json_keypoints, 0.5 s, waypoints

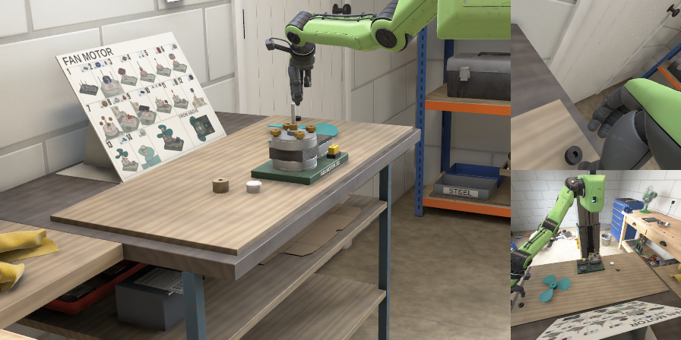R 549 -613 73, 0 0 -100, 27 -96 0, 38, tips 15 20 124, 23 73 125, 7 73 125, -10 40 66. Base. Camera 5 1350 491, 31 -91 -29, -95 -31 -4
{"arm": {"points": [548.9, -613.0, 192.9, 541.2, -585.5, 72.8, 557.1, -641.1, 73.0], "thumb": [15.3, 20.1, 123.9], "index": [23.4, 72.9, 125.2], "middle": [6.7, 73.0, 125.1], "ring": [-9.8, 40.5, 66.0]}, "base": [0.0, 0.0, 0.000]}

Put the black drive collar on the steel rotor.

{"arm": {"points": [552.4, -614.9, 147.9, 541.6, -587.9, 27.9, 562.8, -641.7, 27.8], "thumb": [15.4, 19.9, 123.9], "ring": [-9.8, 40.3, 65.1]}}
